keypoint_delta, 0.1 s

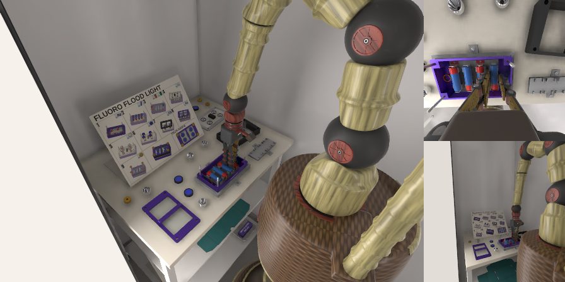R 78 731 724, 0 100 0, 66 0 75, 22. Base. Camera 775, 0 66 75, 100 0 0

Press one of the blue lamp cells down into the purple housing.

R499498501494499492507499507 B500500500
